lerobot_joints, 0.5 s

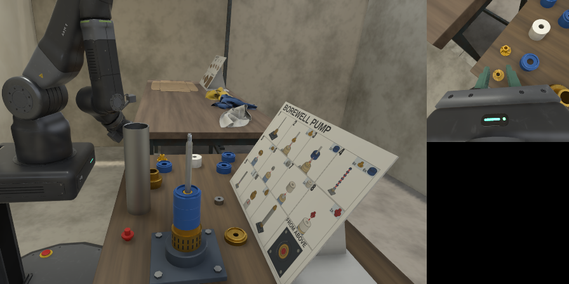R joints 19 39 135 113 38 8, 325 67 793, 48 43 -77, 66 -75 0, 36. Torso joints 387. Base. Camera 406 -839 1129, 18 92 -33, 98 -17 6
{"j1.pos": 19.1, "j2.pos": 39.0, "j3.pos": 135.4, "j4.pos": 113.1, "j5.pos": 37.6, "j6.pos": 7.8, "grip.pos": 33, "t1.pos": 387.3, "forward.pos": 0.0, "left.pos": 0.0, "turn_left.pos": 0.0}

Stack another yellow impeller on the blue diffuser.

{"j1.pos": 23.1, "j2.pos": 53.8, "j3.pos": 136.2, "j4.pos": 124.8, "j5.pos": 45.2, "j6.pos": -13.0, "grip.pos": 33, "t1.pos": 387.3, "forward.pos": 0.0, "left.pos": 0.0, "turn_left.pos": 0.0}
